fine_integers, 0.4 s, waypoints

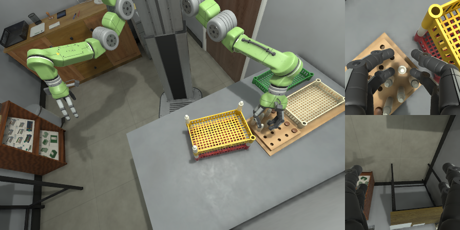R 468 -454 233, 25 -16 -96, 85 51 13, 126, tips 18 -74 147, 18 74 147, -18 74 147, -18 -74 147. L 569 466 122, 48 -14 -86, -26 -96 1, 26, tips 18 21 147, 18 -21 147, -18 -21 146, -18 21 146. Base. Camera 882 189 807, -49 -17 -86, -2 98 -18
46834,-45377,23255,14168,24650,-225,12610,1842,-7385,14667,1842,7368,14672,-1842,7368,14672,-1842,-7367,14673,56921,46604,12188,29368,-3926,7903,2649,1841,2106,14659,1842,-2144,14687,-1842,-2096,14641,-1842,2133,14644,0,0,0

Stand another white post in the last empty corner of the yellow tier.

46863,-45383,23234,14170,24656,-234,12610,1842,-7381,14668,1842,7362,14675,-1842,7362,14675,-1842,-7362,14674,56894,46552,10597,29384,-3923,7905,1632,1841,1606,14659,1842,-1544,14687,-1842,-1696,14641,-1842,1633,14644,4,-3,-1
